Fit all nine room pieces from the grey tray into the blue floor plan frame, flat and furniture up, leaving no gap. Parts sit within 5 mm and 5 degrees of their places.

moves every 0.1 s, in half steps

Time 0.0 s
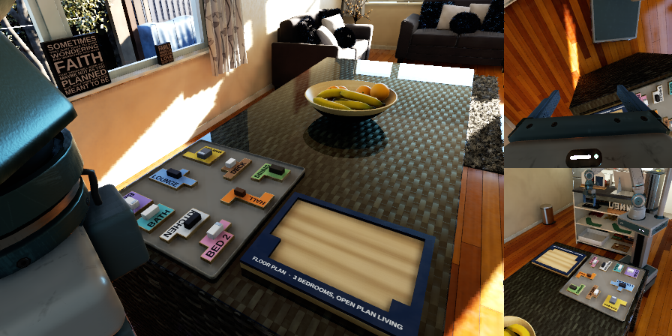C533 R472553270500600500436500577110e394452268

hold
B504500504
B516500516
B531501532
R503502506 B546502548
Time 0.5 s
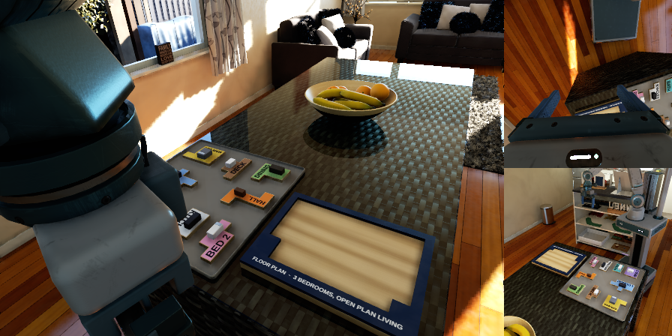C533 R477553282501600500432500574110e398452273

R503502506 B556503558
R500500503 B562504563
B562504563
B557503557
B548502546
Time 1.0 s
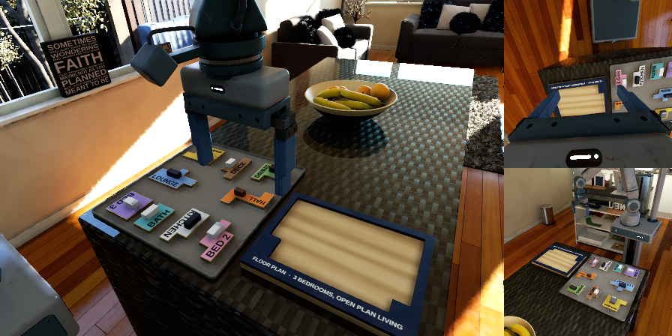C533 R492553330500600500418500557110e416452304

B535501535
B520501520
hold
R499498494
hold
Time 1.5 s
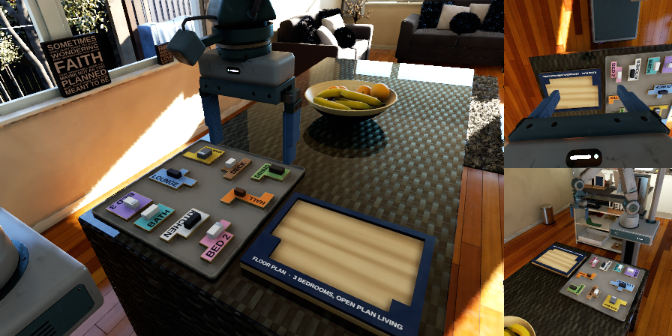C533 R494553340500600500415500553110e421452315

hold
hold
hold
R494484510
R483466524
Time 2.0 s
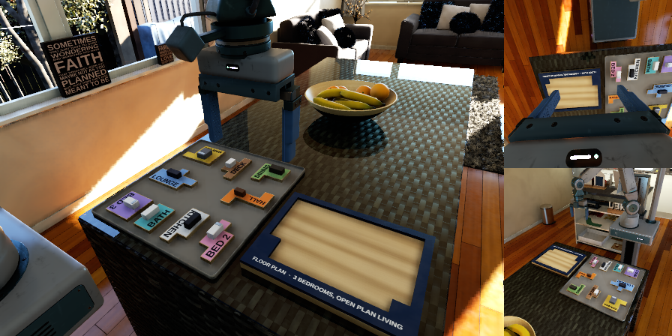C533 R493551342500600500415500553110e420452314

R466456551
R452458574
R443464590
R440470593
R439476592
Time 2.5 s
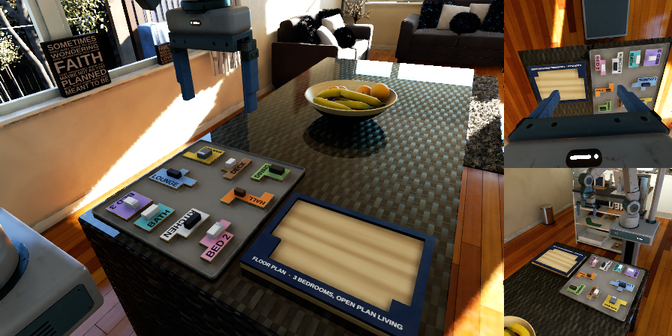C533 R480542361501600500415501553110e411450318

R439480592
R440482593
R440484593
R440484593
R440486593
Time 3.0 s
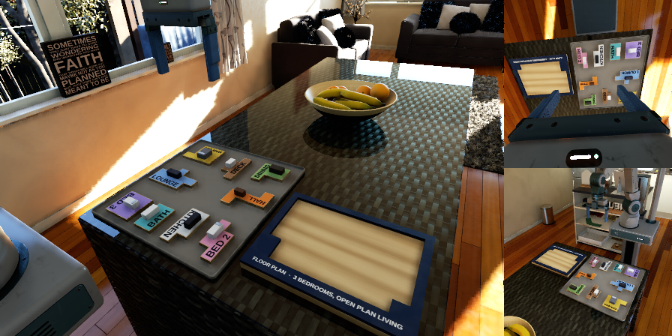C533 R465537385501600500416501553110e409450322

R440486593
R440488593500498500500
R440488593
R441490591
R446490584e528514537
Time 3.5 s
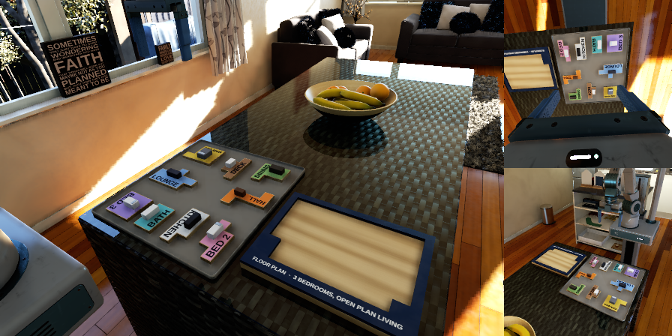C533 R449534409501600500415501553110e414452330

R455492570
R469494549
R481498530
R491498513
R497500504
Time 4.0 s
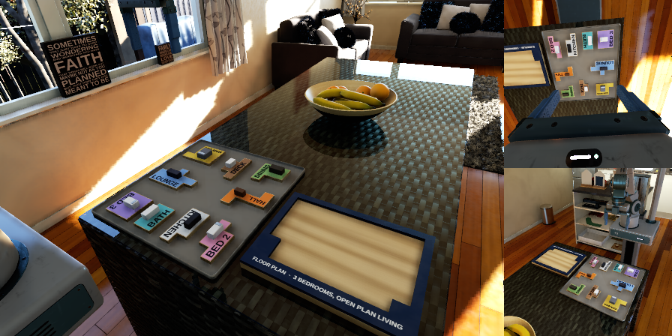C533 R443533418501600500415501553110e418454336

hold
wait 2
R503512514500500500460
R504528534500500500460
R508548559500500500460
R511562575500500500483
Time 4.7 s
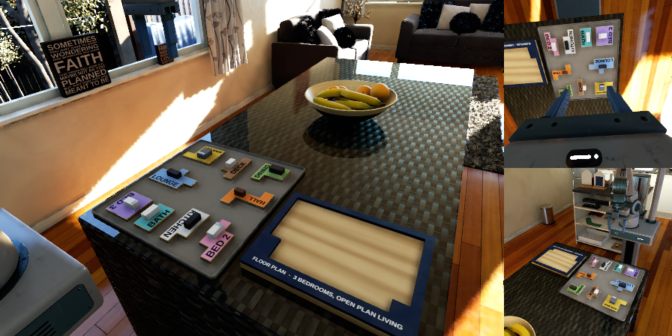C533 R444538425500600500415500553070e422458342

R511572580
R511576580
R510578578
R509580574
R509584570
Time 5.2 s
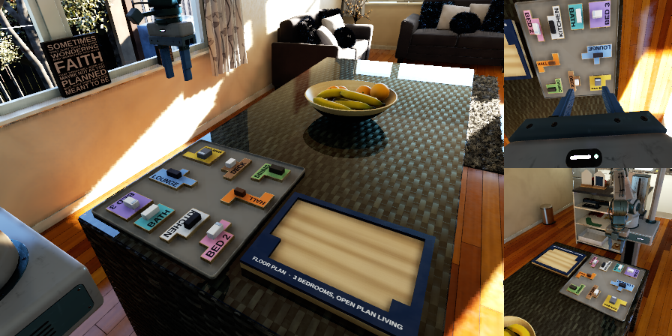C533 R447558444500600499415501553052e432472362

R509586567
R509590563503502501500
R509592558e520576557
R508596552
R507598546
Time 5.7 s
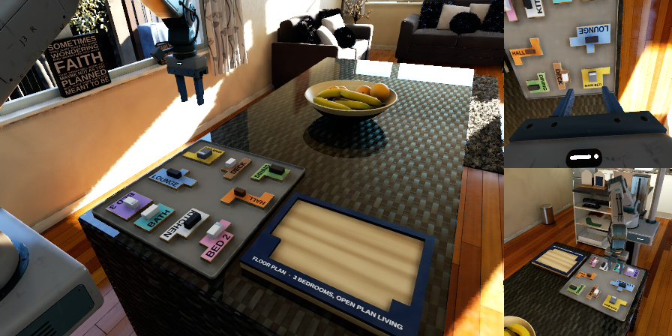C533 R449581460500600500416500554052e436491379

R507600539
R505602536
R505606527
R502604521
R502594513
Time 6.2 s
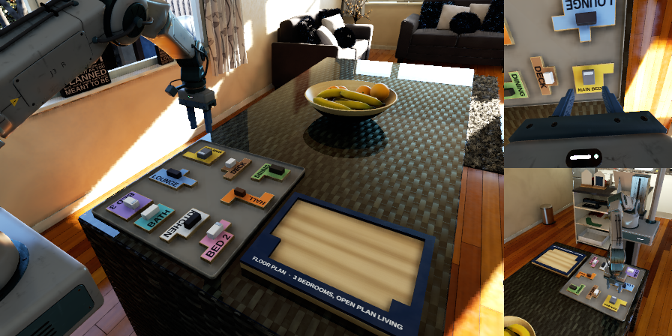C533 R450607468500600500416500554052e437511390

R502578508
R500554504
R501532502
R500514500
hold
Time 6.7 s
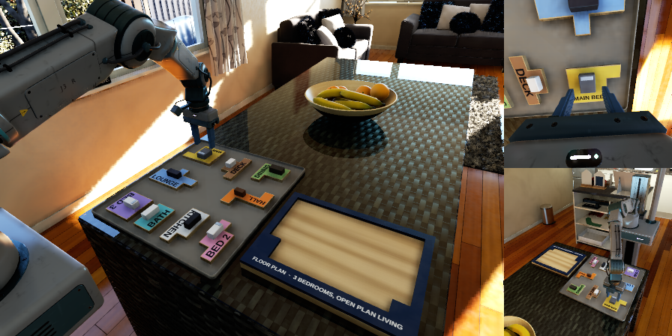C533 R450620469500600500416500553052e437520393

hold
hold
R501512497
R497526495500502500500
R497536495
R499534498e506524504
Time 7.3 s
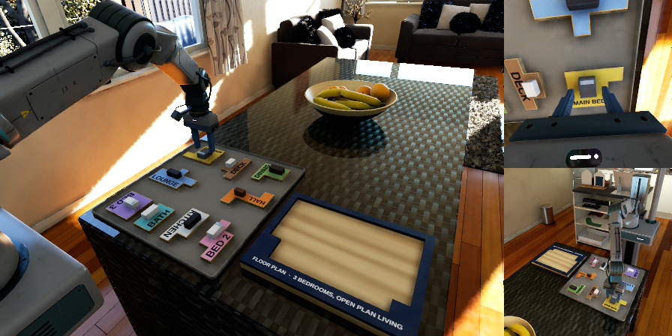C533 R450625469500600500416500554052e437522393

R500522500
R500510500500500500460
R500502500500500500460
R500500500500500500467
hold
R500496500
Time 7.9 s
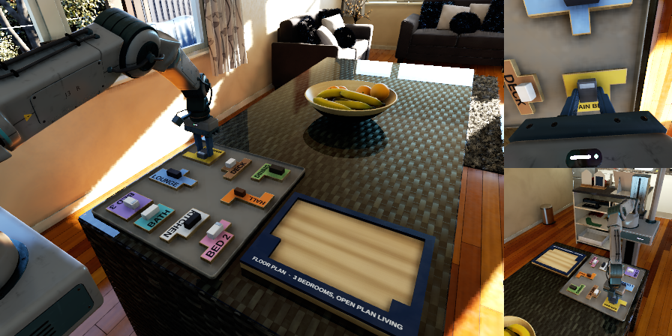C533 R450628469500600500416500554033e438524394

R500474500
R504450498500504500500
R516436483500522500500
R530438467500544500500
R545452452500562500500
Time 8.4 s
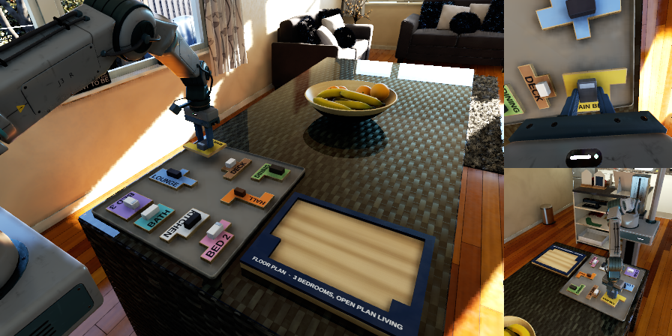C533 R453617466500600500425500566033e439514390

R554466443500568500500
R559480436498570501500
R559486436500570500500
R559490436500570500500
R560492438499570498500e519472468
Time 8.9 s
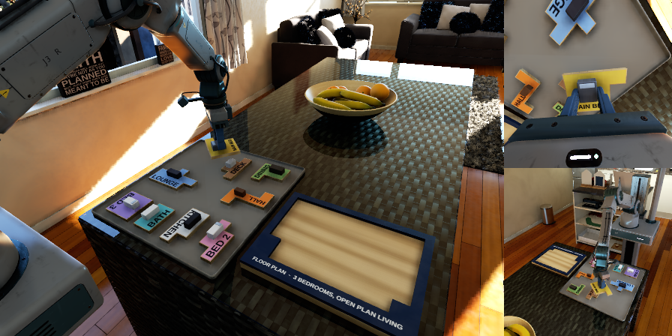C533 R467611450500600501477499597033e443502382

R560494438498570501500e520478469
R559498436498570501500e516480474
R559498436500570500500e512480476
R559500436499570498500e514482475
R560500438500570500500e515486477
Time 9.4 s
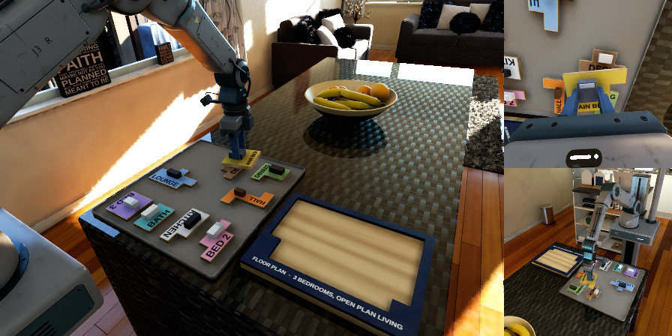C533 R483611434500600500538500592033e447497375

R560498438500570500500
R559500436500570500500
R561500435500570500500
R561500435500570500500
R562498437500570500500
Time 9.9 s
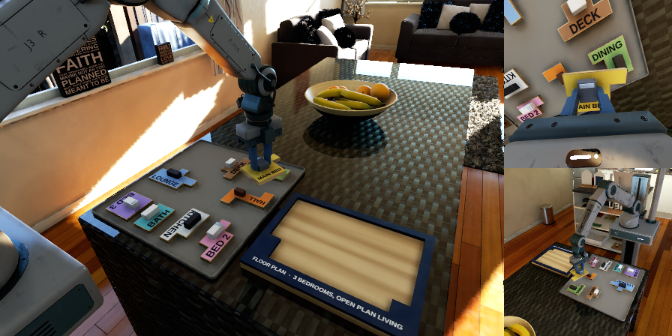C533 R498611418500600500585500552033e451495370

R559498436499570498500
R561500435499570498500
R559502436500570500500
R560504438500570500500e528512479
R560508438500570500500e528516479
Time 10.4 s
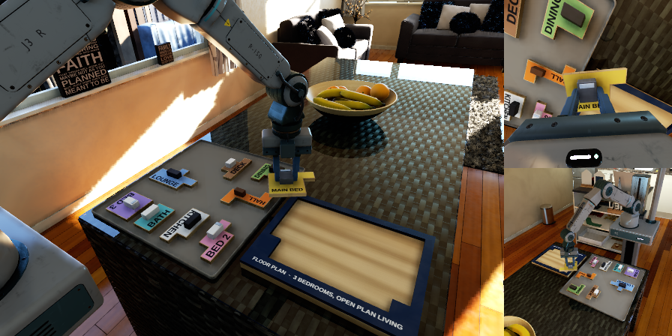C533 R514611402500600500600500492033e456496365

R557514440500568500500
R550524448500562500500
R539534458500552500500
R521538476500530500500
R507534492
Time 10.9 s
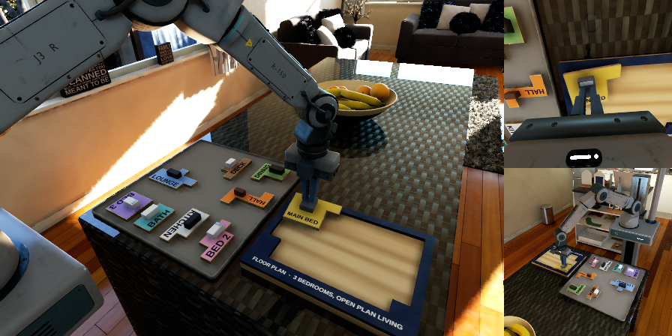C533 R525618389500600500584500446000e462503363

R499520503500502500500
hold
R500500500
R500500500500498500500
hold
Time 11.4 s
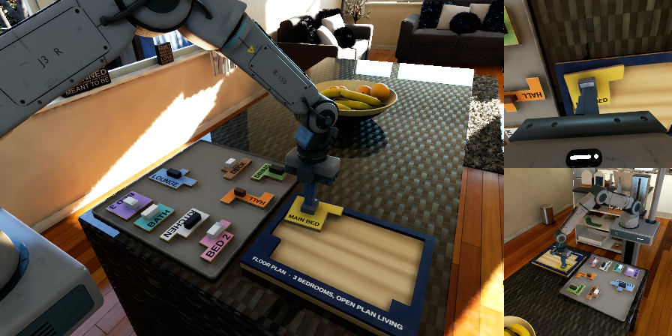C533 R525619390500600500584500446000e462504364

hold
hold
R500494500
R499488498500498500540
R498484496504494495540
R497488495510490493540
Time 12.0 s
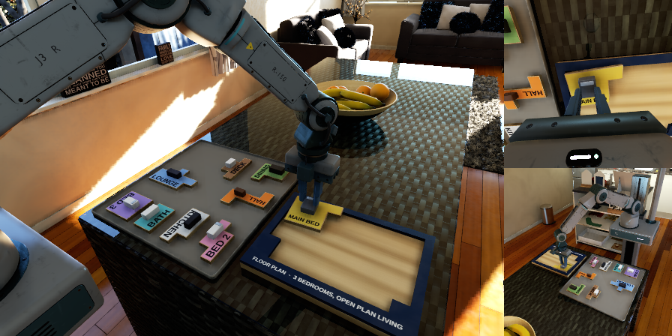C533 R525618389501600501585500448038e462502363

R499490494512488492514
R501494493508490494500
R499496498505494497500
hold
hold
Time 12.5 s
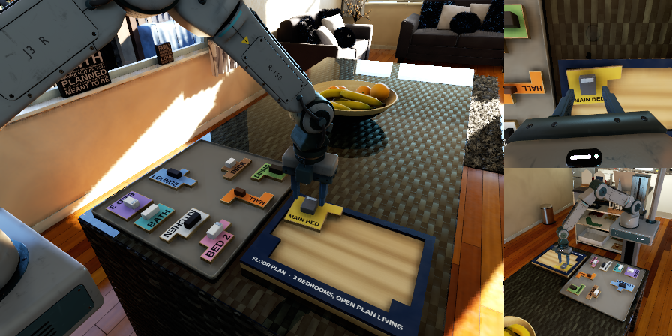C533 R525616388505600508589499454052e462498358

hold
R501512502
R504524503
R504532503
R501530502
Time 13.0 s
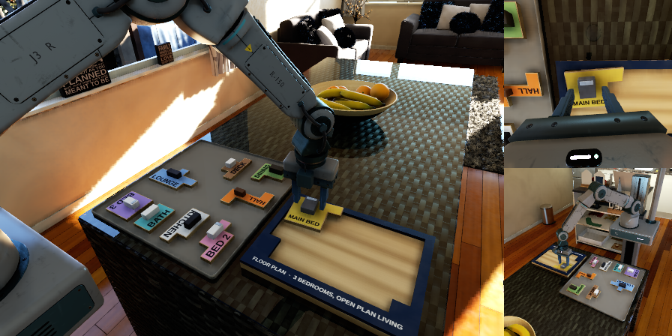C533 R525620389504600508589500453052e463501359

R501520502
hold
R500502500
hold
R500500500500500500460
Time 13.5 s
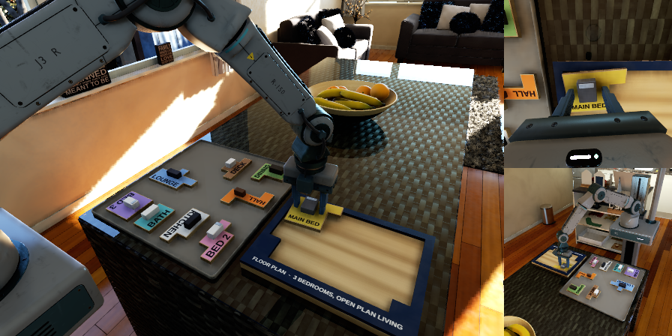C533 R525623389505600508589500453052e464503360

R501500502499500498460
R500500500499500498460
R500500500500500500490
R500496500501502502490
R500486500496504502490
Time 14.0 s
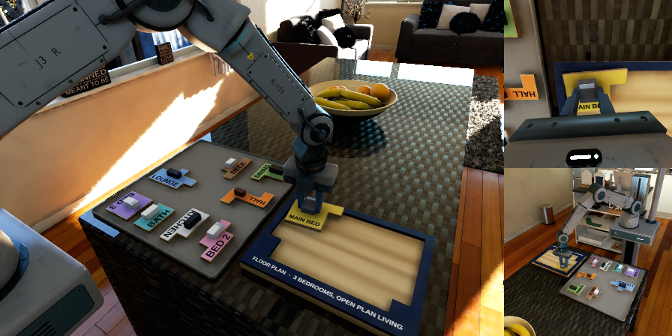C533 R525623389505600508588499453033e464503360

R497482499491508505500
R497484499488512508500
R497492499490512507500
hold
hold
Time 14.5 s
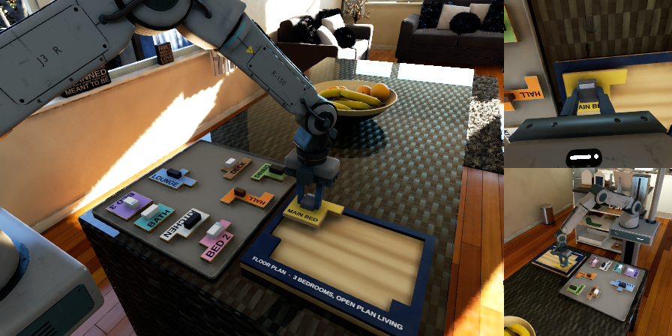C533 R525620389501600501584500446033e462504364

hold
R500502500498500501500
R500506500
R500510500
R500514500
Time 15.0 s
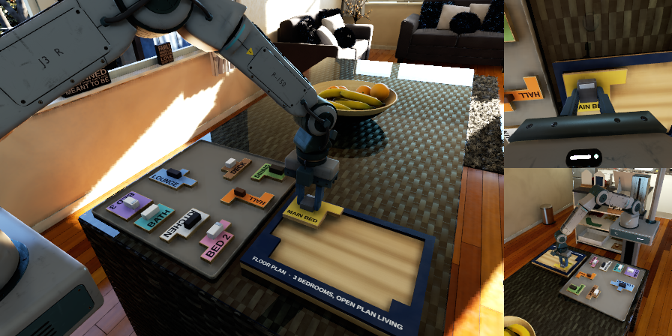C533 R525621389500600500584500446033e462505364

R498514501
R499510503
R498506505
R497504508
R498506505
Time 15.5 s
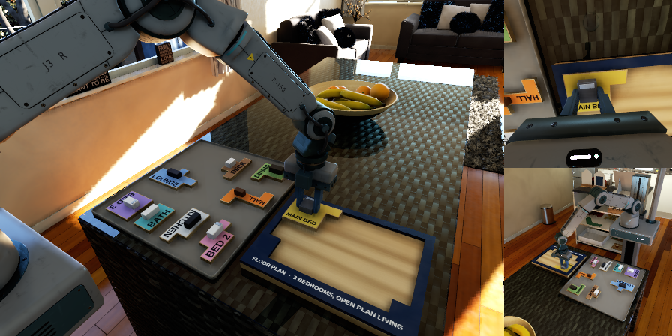C533 R524624390500600500584500446033e462507365

R500506500
R500504500
hold
hold
R500502500500498500511
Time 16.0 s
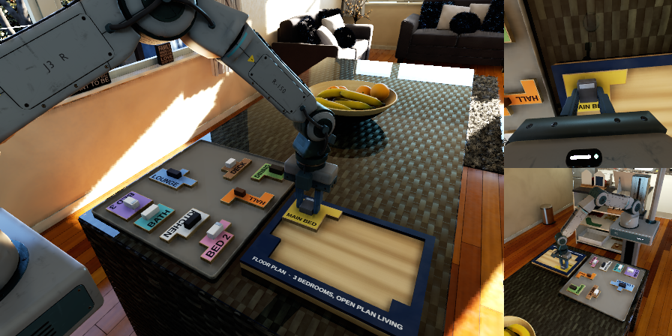C533 R524624390500600500584500446033e463507365

hold
hold
hold
R500484500
R500460500
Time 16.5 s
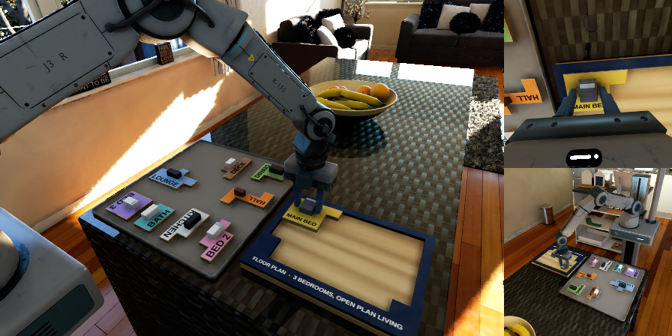C533 R524623390500600500585500447044e463507365

R492446497500484500492
R477454494500456500500
R463470490500436500500
R456480489500428500500e491454469
R453484488500426500500
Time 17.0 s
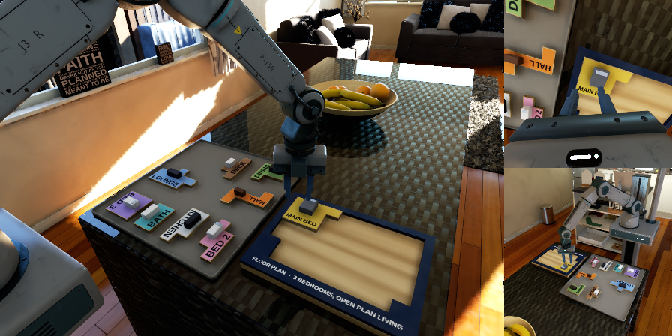C533 R517614388501600500599499490036e459495360

R451488487500426500500
R449492488500426500500
R451494487500426500500
R451494487500428500500
R451496487498428501500
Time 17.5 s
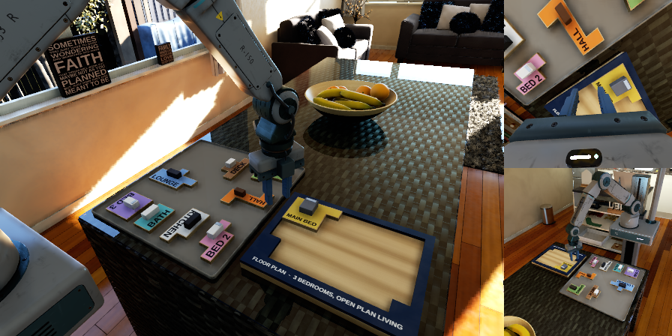C533 R504612385501600500585499552036e456486353

R451498487498428501500
R451498487500426500500e498478470
R451500487500426500500e500480469
R451500487500428500500
R449502488498428501500
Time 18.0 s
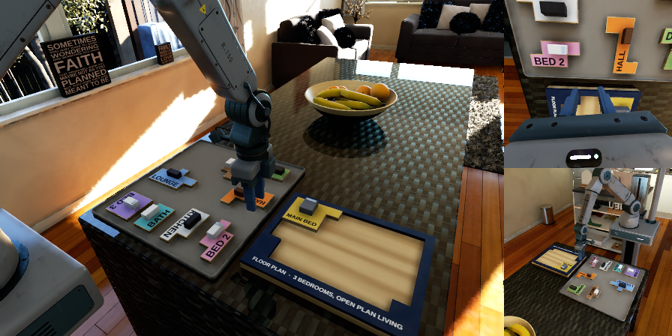C533 R492612381501600500536499593036e455481347

R451502487498428501500
R451504487501428502500
R451508487501428502500
R451508487500426500500
R451510487498426501500
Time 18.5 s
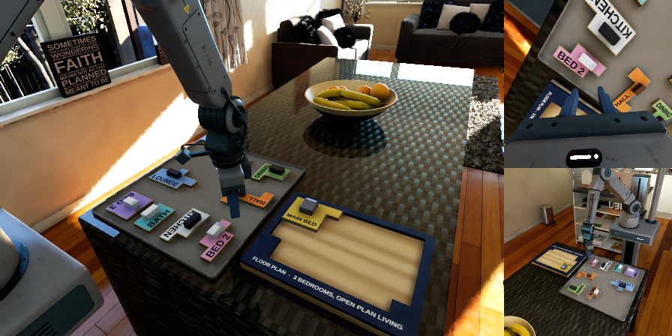C533 R479613378501600501472500596036e454478343

R451514487498428501500
R454518485498428501500
R457520490500430500500e504504500
R464524491500434500500e509510504
R474526493500448500500e509514509
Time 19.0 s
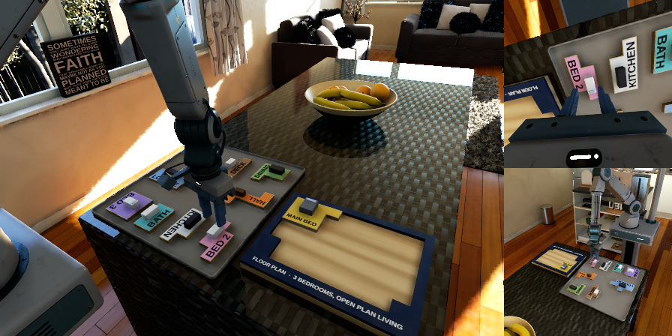C533 R468618375501600500422500562036e455478343

R487522496500466500500
R495516498500484500500
R499508498500494500500
hold
hold
R502510504
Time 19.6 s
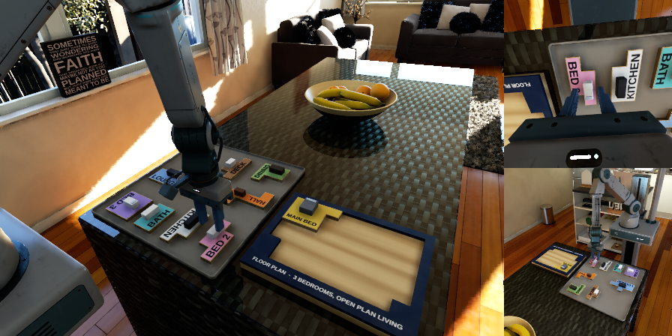C533 R467621375501600500415500553036e456480344

R503522505
R502532504
R501532502
R500522500
R500510500500500500464
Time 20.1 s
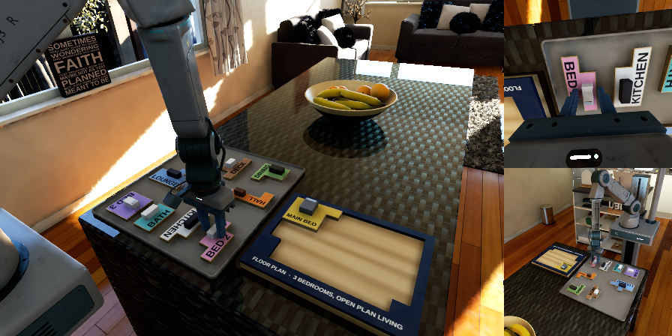C533 R467628376501600500415500553036e457485350

hold
hold
hold
R498494501
R500474500
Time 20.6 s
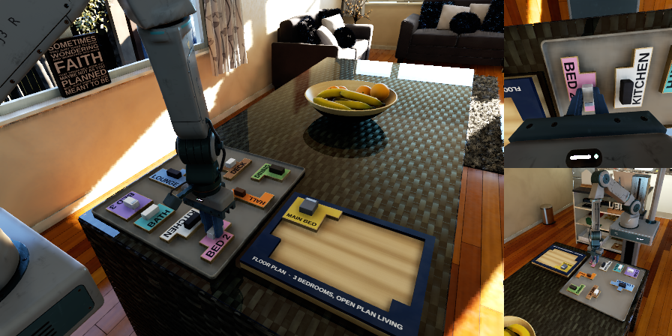C533 R467627376501600500415500553019e457485350

R506450499500504500500
R536432500501524502500
R571430502501544502500
R603446504501560502500
R619466504500566500500
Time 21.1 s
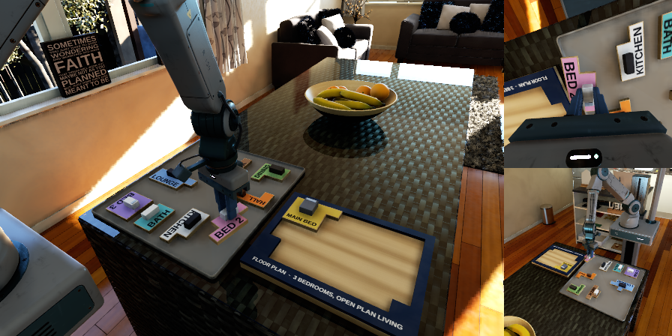C533 R480613376500600501432500574019e458479336

R626480505500566500500
R628488504500566500500e538538492
R630494503500568500500e541548497
R631498505499568498500e539554507
R631500505499566498500
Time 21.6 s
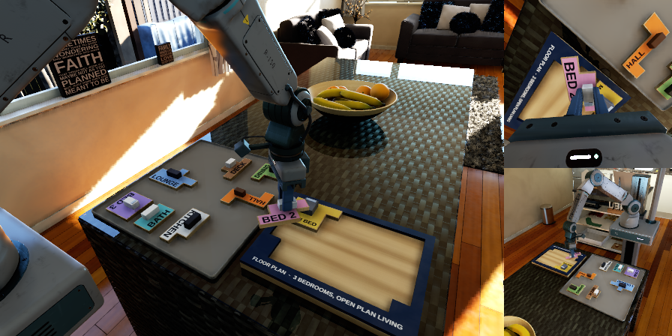C533 R513610377499600500486500599019e467489334

R628500504499566498500
R630506503500566500500
R628512504500566500500
R612528504499560498500
R588540505499550498500
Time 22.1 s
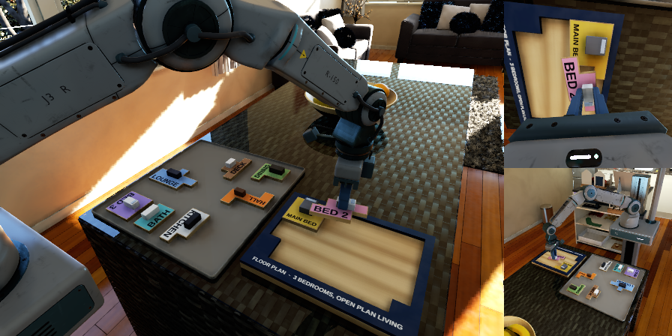C533 R544613378499600500542501591019e477511340

R551544503501530497500
R521538501
R503520501
hold
hold
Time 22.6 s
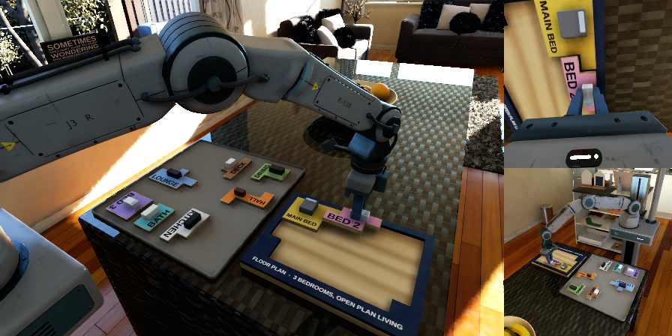C533 R551620378500600500554500584019e480522343

hold
R502502499499498498500
R502504499
R500510500
R500514500
R500514500
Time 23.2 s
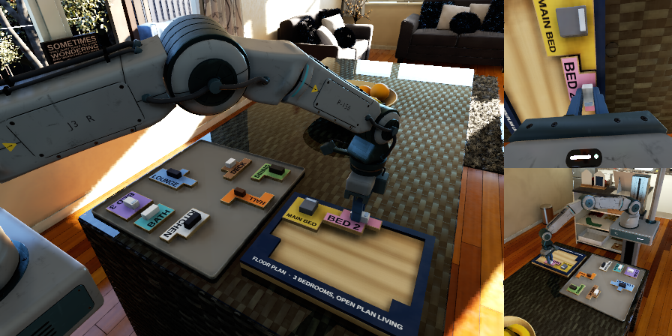C533 R551622378501600500553500585019e480524343

R499510503
R498508505
R497506508
R498506505
R499504503
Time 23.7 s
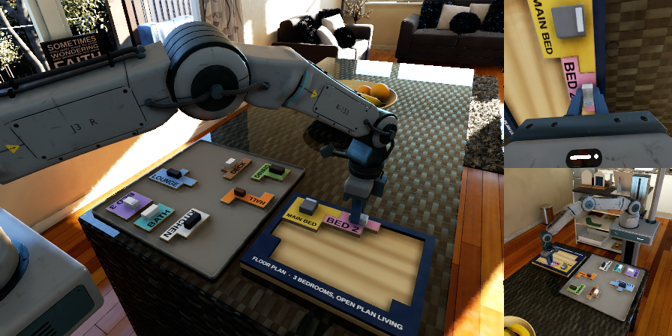C533 R551624379500600499553500585019e480525344

hold
hold
R500502500500498500511
hold
hold
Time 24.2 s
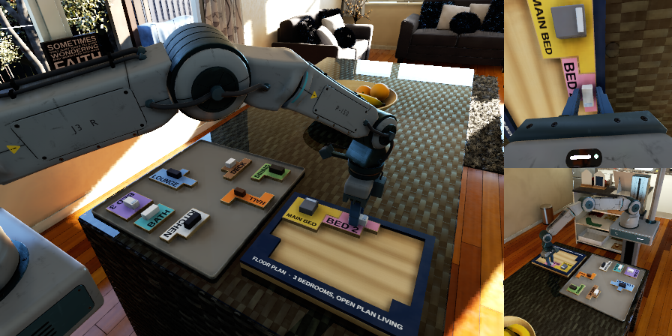C533 R550625379500600499553500585030e480526344

R502498499
R502494499
R500476500
R494454501500498500509
R462444504500486500500
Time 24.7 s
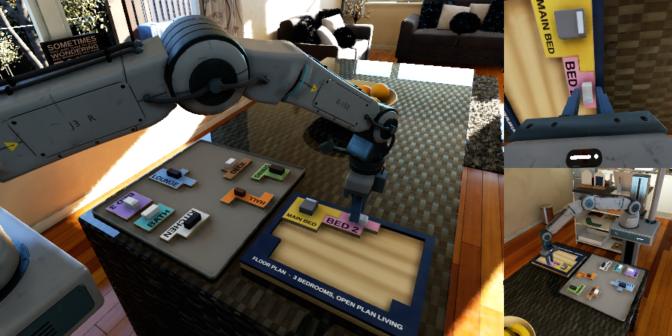C533 R550620379500600499552500585037e480522344

R426448509500472500500e472396485
R397460514500462500500e463392485
R387476515500460500500e460406491
R383490517498460501500e459422499
R382494515498460501500
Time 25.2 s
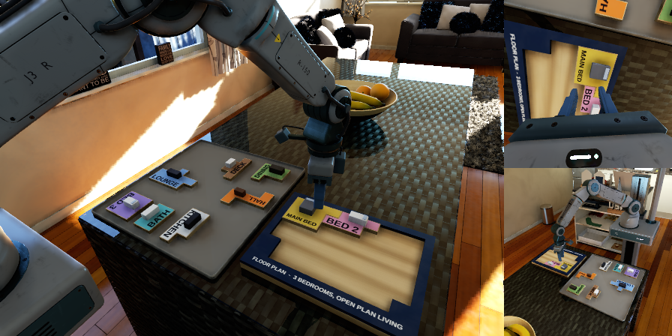C533 R526611382501600500524500597039e471498341

R382498515499460503500
R383500513501460502500
R384500514500460500500
R382500515500460500500
R383500517498460501500
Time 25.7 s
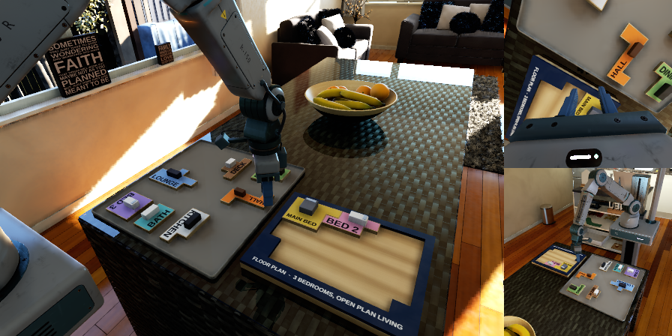C533 R496611386502600500489500599039e460484344

R384500514499460503500
R384500514499460503500e463470516
R384500514500460500500e463474519
R385500516500460500500e457476526
R384500514498460501500
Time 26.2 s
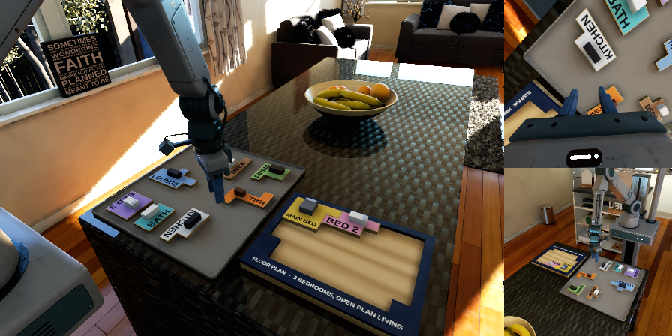C533 R467611390501600500455501589039e449476349

R384502514499460503500
R385506516501460502500
R384512514501460502500
R387516515500462500500
R396524512498464501500
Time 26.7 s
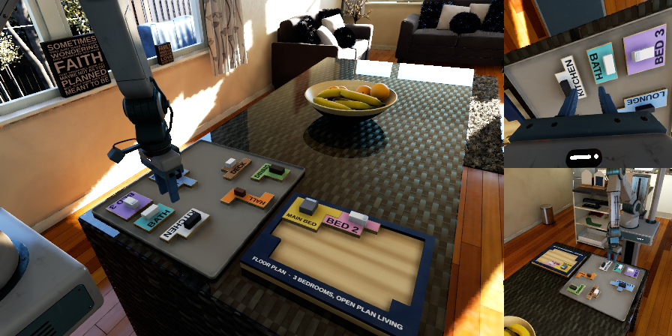C533 R437613394501600500427500568039e435473361

R412530511498466501500
R443532507500476500500
R471528504500486500500
R491516500
R500506500
